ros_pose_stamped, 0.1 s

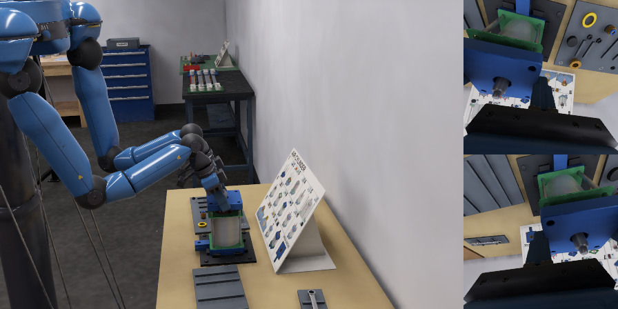R 546 45 188, 41 6 -91, -20 98 -3, 0. L 521 170 188, 40 11 -91, -22 98 2, 0. Base. Camera 740 -1365 843, -11 94 -32, 99 11 -3
right_pose: {position: {x: 0.5464, y: 0.0448, z: 0.1884}, orientation: {x: -0.100, y: 0.972, z: 0.007, w: 0.211}}
right_gripper: {position: 0.0000}
left_pose: {position: {x: 0.5213, y: 0.1697, z: 0.1884}, orientation: {x: -0.107, y: 0.971, z: 0.032, w: 0.209}}
left_gripper: {position: 0.0000}
base: {forward: 0.0000, left: 0.0000, turn_left: 0.000}

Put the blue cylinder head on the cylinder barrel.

right_pose: {position: {x: 0.5437, y: 0.0539, z: 0.1817}, orientation: {x: -0.107, y: 0.971, z: 0.021, w: 0.211}}
right_gripper: {position: 0.0002}
left_pose: {position: {x: 0.5215, y: 0.1611, z: 0.1816}, orientation: {x: -0.103, y: 0.972, z: 0.018, w: 0.212}}
left_gripper: {position: 0.0002}
base: {forward: -0.0002, left: 0.0000, turn_left: 0.000}
